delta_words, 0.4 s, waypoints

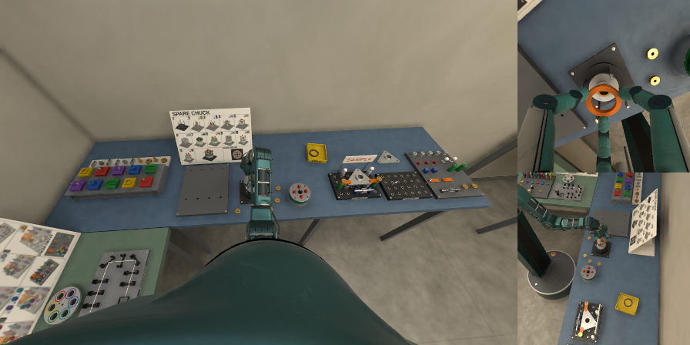R -30 715 473, 1 100 0, 56 0 -83, 52, tips 0 -34 153, 29 17 152, -30 17 153. Base. Head 8 54. Camera 837, 0 81 58, 100 0 0

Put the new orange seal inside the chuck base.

R down 32 near 1 close 15t500505499i494497498m507496498 B500500500 E500500
